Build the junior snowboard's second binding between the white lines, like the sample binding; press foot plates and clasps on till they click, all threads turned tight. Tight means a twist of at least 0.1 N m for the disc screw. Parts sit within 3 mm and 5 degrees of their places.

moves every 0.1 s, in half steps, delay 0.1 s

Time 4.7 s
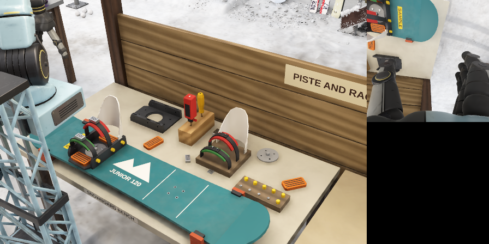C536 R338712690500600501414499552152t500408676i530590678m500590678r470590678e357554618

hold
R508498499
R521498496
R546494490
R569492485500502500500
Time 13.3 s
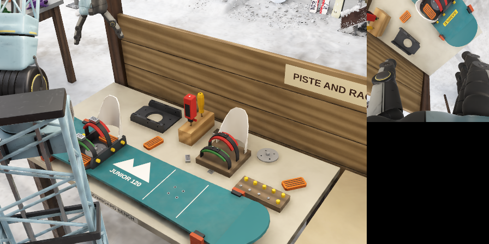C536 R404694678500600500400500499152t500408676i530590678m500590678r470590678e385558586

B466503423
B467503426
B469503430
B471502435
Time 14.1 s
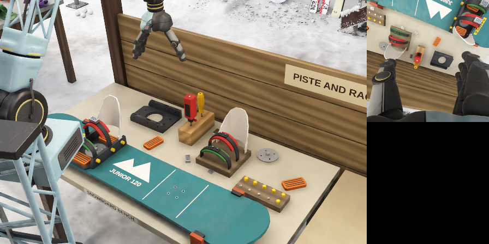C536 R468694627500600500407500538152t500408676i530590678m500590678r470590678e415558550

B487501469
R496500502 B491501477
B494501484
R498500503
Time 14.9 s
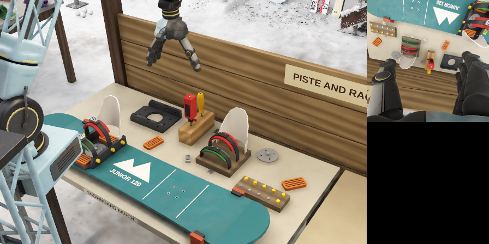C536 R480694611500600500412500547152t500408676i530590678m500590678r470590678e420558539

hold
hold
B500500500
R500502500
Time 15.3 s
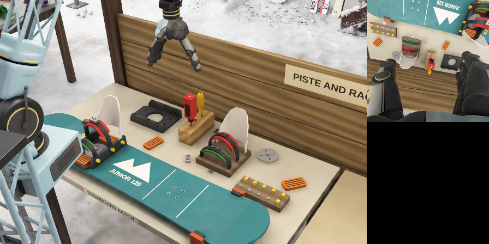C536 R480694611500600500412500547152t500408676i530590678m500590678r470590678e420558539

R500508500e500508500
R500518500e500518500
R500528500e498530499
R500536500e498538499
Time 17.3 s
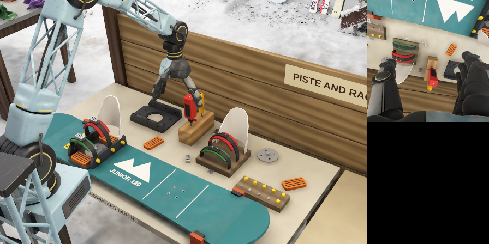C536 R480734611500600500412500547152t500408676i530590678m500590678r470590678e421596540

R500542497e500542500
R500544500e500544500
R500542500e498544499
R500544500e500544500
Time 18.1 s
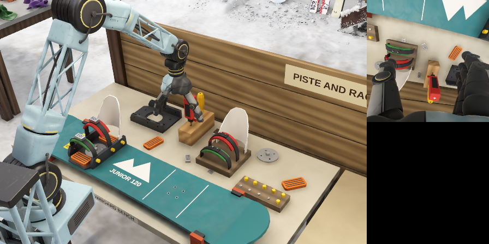C536 R480752611500600500412500547152t500408676i530590678m500590678r470590678e421613540

R500544500e500544500
R500540500e500542497
R498530499e496540495
R500522500e496530495
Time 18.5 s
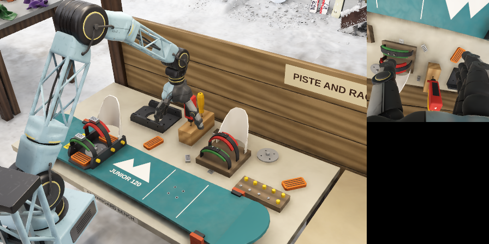C536 R480760611500600500412500547152t500408676i530590678m500590678r470590678e421622539

R500514500e498518499
hold
hold
hold
hold
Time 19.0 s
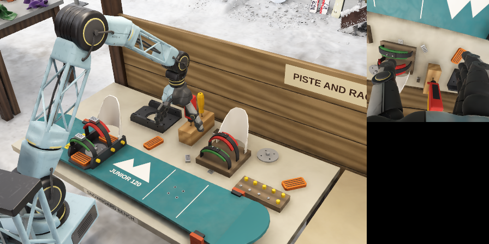C536 R480762611500600500412500547152t500408676i530590678m500590678r470590678e420626539

R497504510500506500500
R490508525500516500500
R479516550500530500500
R470524568500542500500
R462530592500554500500
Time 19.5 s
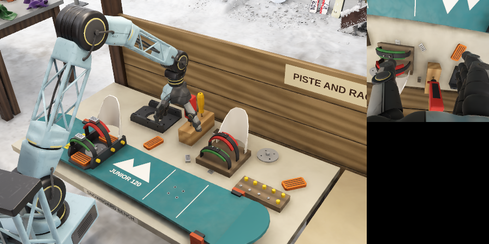C536 R478764616500600500418500557152t500408676i530590678m500590678r470590678e420628543

R455536607498566499500
R451540619500572497500
R451540619501572498500
R452538617501572498500
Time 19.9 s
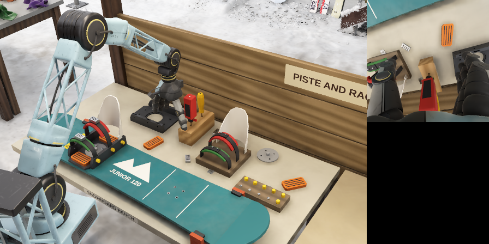C536 R470771637500600499450501586152t500408676i530590678m500590678r470590678e415637559

R454538618501572498500
R451540622501572498500
R451540619501572498500
R453538616501572498500
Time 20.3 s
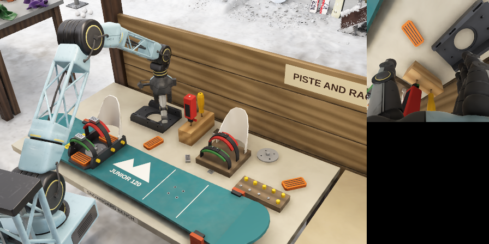C536 R461777658500600499492501600152t500408676i530590678m500590678r470590678e408651577

R454538611502570497500
R461536596504560498500e463582560
R470532578503548500500e473574548
R482524552503532500500e487552530
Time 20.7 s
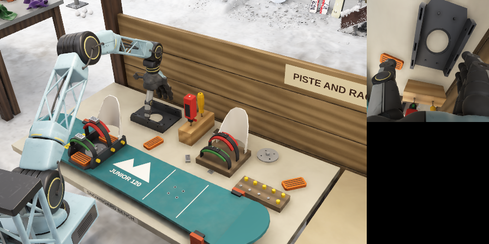C536 R450786683500600499545501589152t500408676i530590678m500590678r470590678e400669591

R491518531501518498500
R496510512503508500500
R498506503
hold
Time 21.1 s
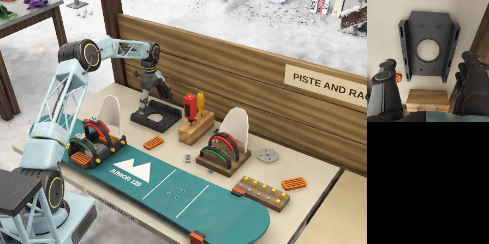C536 R447790691500600500559500580152t500408676i530590678m500590678r470590678e398678596

hold
hold
R500508500
R502518501
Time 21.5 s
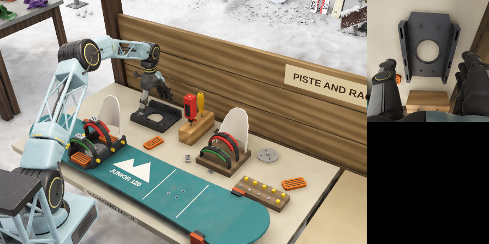C536 R447790691500600500559500580152t500408676i530590678m500590678r470590678e398677596

R502532501
R502538501
R500538500503500500500
R500532500
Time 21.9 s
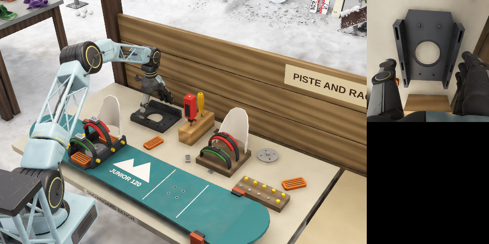C536 R447797691500600500559500580152t500408676i530590678m500590678r470590678e398680597

R498522499
R500514500
hold
hold
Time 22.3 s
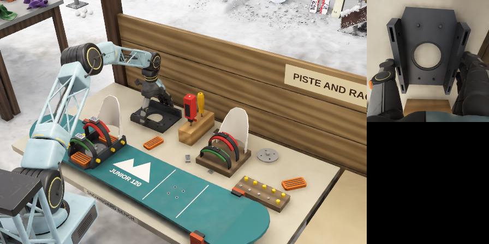C536 R447801691500600501559499580152t500407676i530590678m500590678r470590678e399682598

Ri500499500m500499500r500499500
R500500500i500495500m500495500r500495500
hold
Ri500496500m500496500r500496500
Ri500496500m500496500r500496500
Ri500496500m500496500r500496500
Rt500507503i500497501m500497501r500497501
Rt500525508i500491503m500490503r500490503
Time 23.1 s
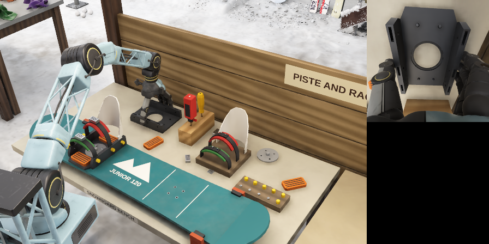C536 R447801691500600501559499580152t500406675i530583678m500583678r470583678e399683598

Rt500543510i500482505m500482505r500482505
Rt500547509i500477505m500478505r500478505
Ri500476505m500476505r500476505
hold
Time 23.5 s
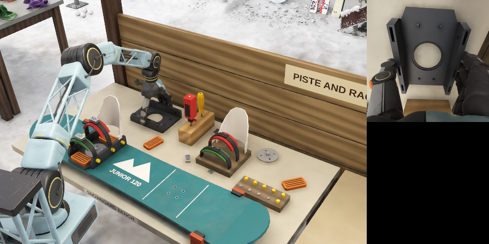C536 R447801691500600501559499580149t500411677i530583679m500583679r470584679e399683598

hold
R500494500
R501486498
R502468494500498500500
R503446487500496500500
R505426474500492500500
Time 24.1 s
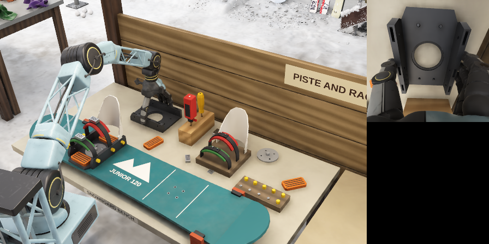C536 R447799691500600501559499581149t500412677i530583679m500583679r470584679e399681597

R507408458500486500500
R511394443500482500500
R513386431500478500500
R515386425500478500500
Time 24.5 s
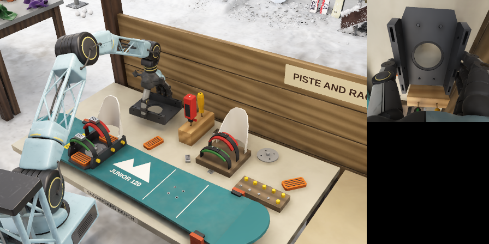C536 R449785685500600501553499585149t500412677i530583679m500583679r470584679e398666590

R514386423499476502500
R516386421497476500500e494416429
R517388419497476500500e492422428
R518396415497474500500e495424425
